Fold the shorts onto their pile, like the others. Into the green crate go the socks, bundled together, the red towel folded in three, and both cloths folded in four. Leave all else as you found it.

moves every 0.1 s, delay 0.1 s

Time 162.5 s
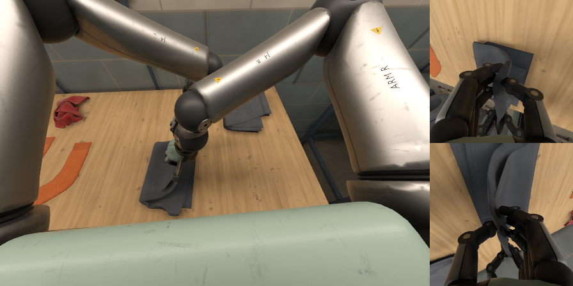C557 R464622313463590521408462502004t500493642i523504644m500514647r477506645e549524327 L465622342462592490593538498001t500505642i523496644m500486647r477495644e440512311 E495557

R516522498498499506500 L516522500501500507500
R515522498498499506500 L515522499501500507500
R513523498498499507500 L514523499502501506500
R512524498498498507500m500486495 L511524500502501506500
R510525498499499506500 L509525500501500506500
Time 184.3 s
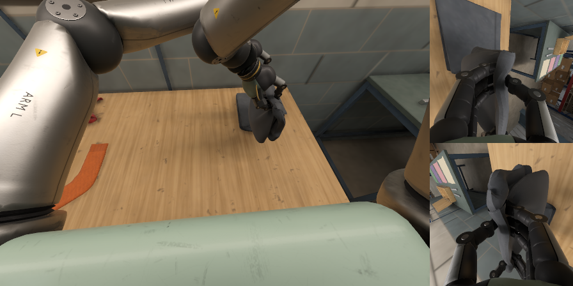C557 R545583350566573517426567500008t500489643i523511645m500514646r477513646e538482294 L544583389566573517574433500006t500510643i523490646m500486646r477490645e446527317 E495557

B547457499
B547457498
B544460498
B540464499
B534469499
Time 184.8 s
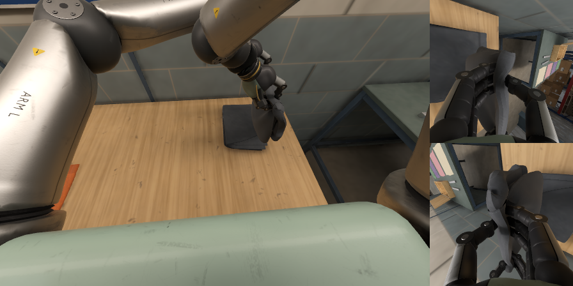C557 R545583349566574517425567500008t500489643i523511645m500514646r477513646e538481293 L544583389566574517575433500006t500510643i523490646m500486646r477490645e445526316 E495557

B527475499
B518483500
B509491500
hold
hold
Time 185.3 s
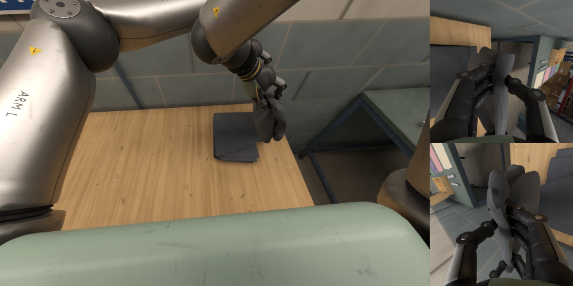C557 R544583348565574517425566499008t500489643i523511645m500514646r477513646e537481292 L544583388566574517575433500006t500510643i523490646m500486646r477490645e444526315 E495557

R498499497
hold
hold
hold
hold
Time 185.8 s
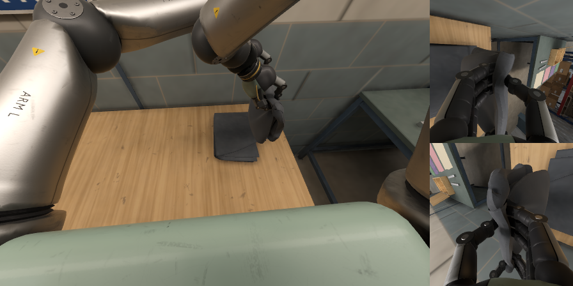C557 R545583349566573517425567500008t500489643i523511645m500514646r477513646e538481294 L544583389566573517575433500006t500510643i523490646m500486646r477490645e445526317 E495557

hold
hold
hold
R500499499 L499499499500500500500
hold
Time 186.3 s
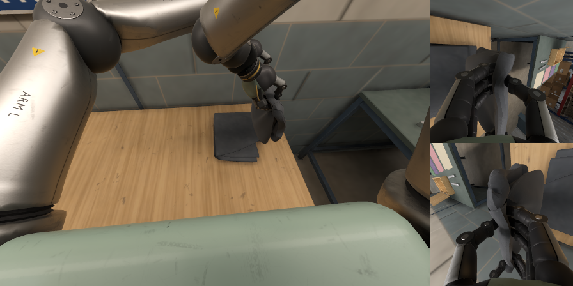C557 R545583349566573517425567500008t500489643i523511645m500514646r477513646e538481294 L544583389566573517574433500006t500510643i523490646m500486646r477490645e445526317 E495557

hold
hold
hold
hold
hold
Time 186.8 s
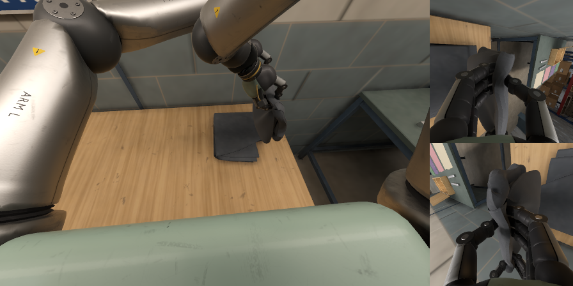C557 R545583349566573517425567500008t500489643i523511645m500514646r477513646e538481294 L544583389566573517575433500006t500510643i523490646m500486646r477490645e445526317 E495557

hold
hold
hold
hold
hold
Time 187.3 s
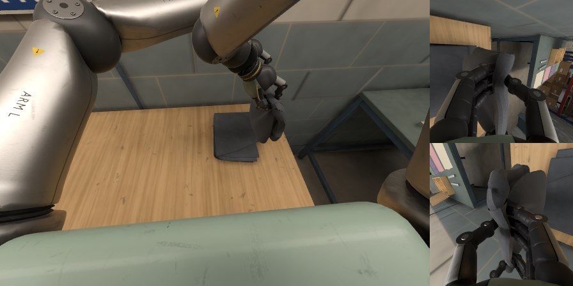C557 R545583349566573517425567500008t500489643i523511645m500514646r477513646e538481294 L544583389566573517575433500006t500510643i523490646m500486646r477490645e445526316 E495557

hold
hold
hold
hold
hold
